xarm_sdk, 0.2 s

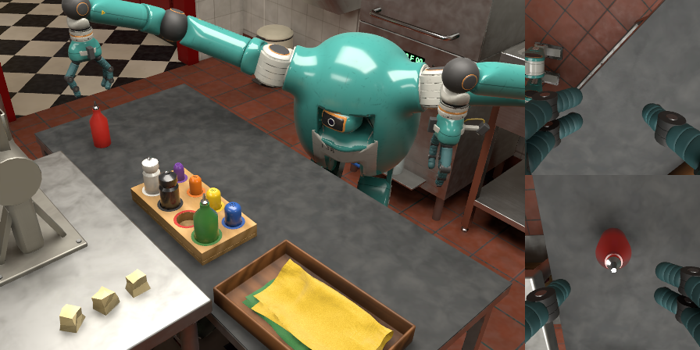R 341 -699 189, 0 0 -100, -87 50 0, 70, tips 0 -44 145, 12 43 146, -12 43 146. L 437 268 185, 1 0 -100, 98 17 1, 49, tips 0 34 145, 12 -33 146, -12 -33 146. Base. Camera 1552 228 902, -78 -26 -57, -33 95 0
right.set_servo_cartesian([340.9, -698.6, 189.3, -180.0, 0.1, -119.9])
right.set_gripper_position(470)
right.move_thumb(0.0, -43.9, 145.2)
right.move_index(11.5, 42.9, 146.1)
right.move_middle(-11.5, 42.9, 146.1)
left.set_servo_cartesian([436.6, 267.9, 184.7, 179.4, 0.3, 99.9])
left.set_gripper_position(330)
left.move_thumb(0.0, 33.5, 145.4)
left.move_index(11.5, -32.5, 146.4)
left.move_middle(-11.5, -32.6, 146.3)
base.move(0.0, 0.0, 0.0)

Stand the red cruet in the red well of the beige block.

right.set_servo_cartesian([341.5, -697.4, 182.8, -180.0, 0.0, -120.0])
right.set_gripper_position(474)
right.move_thumb(0.0, -43.8, 145.2)
right.move_index(11.5, 43.3, 146.1)
right.move_middle(-11.5, 43.3, 146.1)
left.set_servo_cartesian([436.6, 267.7, 184.5, 179.4, 0.3, 99.9])
left.set_gripper_position(333)
left.move_thumb(0.0, 32.9, 145.4)
left.move_index(11.5, -32.0, 146.3)
left.move_middle(-11.5, -32.9, 146.3)
base.move(-0.1, 0.0, 0.0)
